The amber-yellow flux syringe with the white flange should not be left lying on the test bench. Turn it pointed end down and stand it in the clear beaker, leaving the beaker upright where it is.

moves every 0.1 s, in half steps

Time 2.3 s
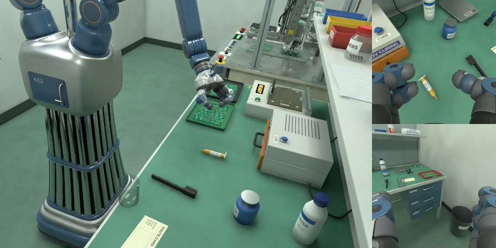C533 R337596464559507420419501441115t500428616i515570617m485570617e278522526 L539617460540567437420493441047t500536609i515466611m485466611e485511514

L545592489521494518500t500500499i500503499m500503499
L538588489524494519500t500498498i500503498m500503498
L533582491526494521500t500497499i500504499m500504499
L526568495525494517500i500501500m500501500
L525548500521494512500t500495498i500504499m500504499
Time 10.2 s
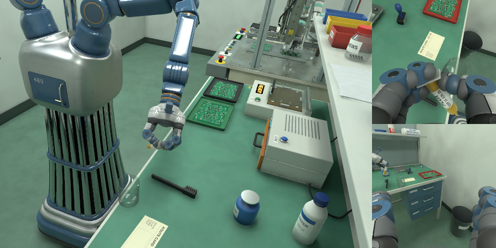C533 R337596464559507420419501441115t500428616i515570617m485570617e278522526 L493623409488567427401486503004t500515607i515493609m484484609e501541511

L441490457471520483500
L448488459470518481500
L454492465472514480500
L459494468471514478500
L463500473471514478500
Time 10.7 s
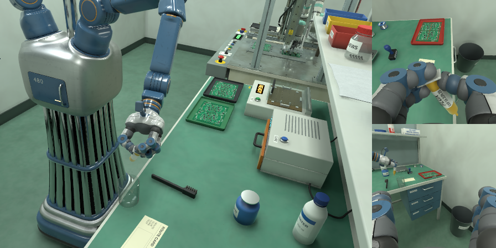C533 R337596463559507420419502441115t500428616i515570617m485570617e278522526 L480621399486550414402505519004t500516607i515494609m484484609e491535494

L469502477471512478500
L478502484474510481500
L486502490478508484500
L492504496483506487500
L497502499489504491500
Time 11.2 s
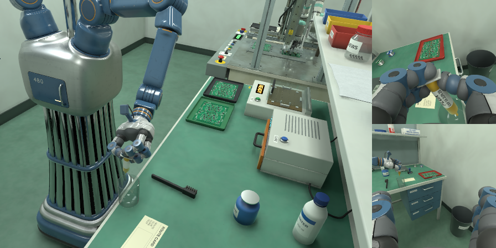C533 R337596463559507420419502441115t500428616i515570617m485570617e278522526 L473622394484530406408529525004t500516607i515494609m484484609e490543489

L500500500494502496500
L501500502497500499500
hold
Lt500497499i499503499
L500500500
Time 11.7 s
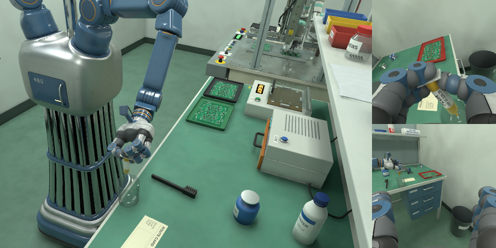C533 R337596463559507420419501441115t500428616i515570617m485570617e278522526 L473623394484527405408532525004t500516607i515494609m484484609e491544489

L496508501
L491524503
L491540505t500495498i499503498m502506497
L497552503
L501558502
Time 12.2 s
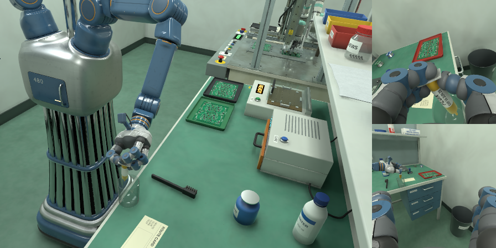C533 R337596463559507420419502441115t500428616i515570617m485570617e278522526 L472631395484528405408532525003t500516608i515495610m484484610e491551487

L500556500t500497498i499502498m502505497
L500548500
L500536500
L498524501
L499514503
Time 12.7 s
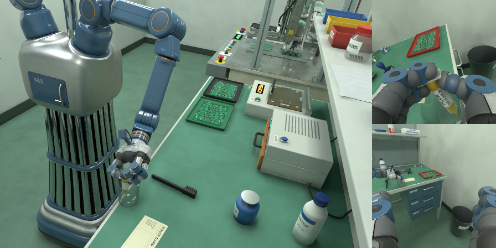C533 R337596463559507420419502441115t500428616i515570617m485570617e278522526 L472643395484528405408532525003t500516608i516495609m484484610e491562485

hold
hold
L500500500
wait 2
Lt500499499i499501499m501503498
Lt500499500i500501500m500501500
Lt500501500i500499500m500499500
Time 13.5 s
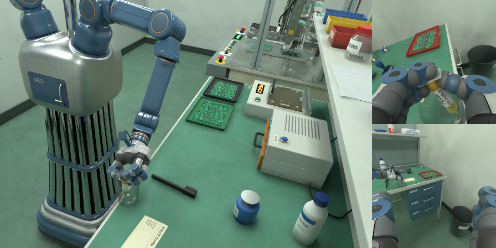C533 R337596463559507420419502441115t500428616i515570617m485570617e278522526 L472644395484528405408532525004t500516608i516495609m484484610e491562485

Lt500502500i500498501m500498500
Lt500503500i500497500m500497500
Lt500503500i500495499m500497500
Lt500509499i500485498m501491499
Lt500513499i500480501m501488499
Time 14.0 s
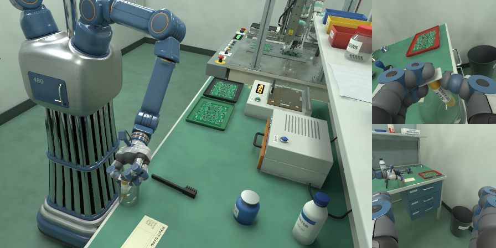C533 R337596463559507420419502441115t500428616i515570617m485570617e278522526 L472644395484528405408532525012t500520608i516490609m484480610e491562485

Lt500513500i499481501m501488499
hold
Li500491500
Lt500501500i500495500m500499500
hold
